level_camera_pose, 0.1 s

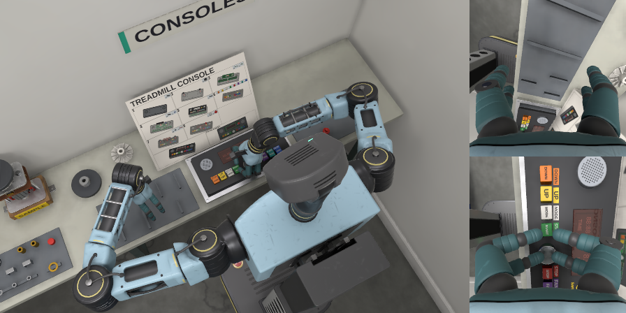R 21 1377 533, -34 93 -16, -45 -1 89, 11, tips 19 -14 109, 19 14 109, -19 13 107, -19 -13 107. L -291 1311 396, 1 100 0, -68 1 73, 112, tips 18 66 131, 19 -66 131, -19 -66 131, -19 66 131. Base. Camera 1435, 0 92 38, 100 0 0
R505844383466593484455499589011t500500500i500500500m500500500r500500500 L427828349501600500432501573112t500500500i500500500m500500500r500500500 B500500500

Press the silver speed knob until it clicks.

R505848383466593483455500589012t500500499m500501503r500498503 Lt500499500r500499500
